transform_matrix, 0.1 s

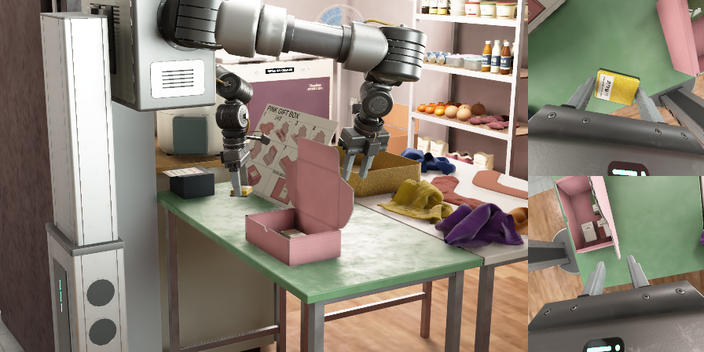R 516 -135 230, -1 36 -93, 100 -3 -2, 39. L 427 292 107, 11 -4 -99, -67 -75 -4, 71. Base. Camera -597 -1702 707, 47 85 -24, 88 -48 0
right matrix: 0.035 0.999 -0.008 0.516 0.934 -0.030 0.356 -0.135 0.356 -0.020 -0.934 0.230; gripper: 0.039
left matrix: 0.739 -0.666 0.105 0.427 -0.666 -0.745 -0.040 0.292 0.105 -0.040 -0.994 0.107; gripper: 0.071
base: 0.000 0.000 0.000

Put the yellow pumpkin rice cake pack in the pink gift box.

right matrix: 0.035 0.999 -0.009 0.517 0.934 -0.030 0.356 -0.136 0.356 -0.021 -0.934 0.230
left matrix: 0.872 -0.479 0.097 0.422 -0.479 -0.878 -0.027 0.254 0.098 -0.023 -0.995 0.107; gripper: 0.069
